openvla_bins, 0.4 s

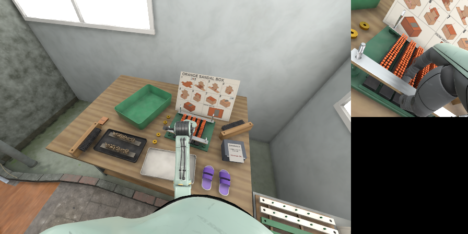R 64 113 890, 1 66 75, 38 -70 61, 48, tips 20 37 148, 32 77 150, 14 132 151, -14 52 68. Base. Head 28 48. Camera 813, 0 -67 -74

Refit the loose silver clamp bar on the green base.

128 134 134 128 128 128 84 128 128 128 128 128 128 128 130 127 128 128 128 128 128 128 128 128
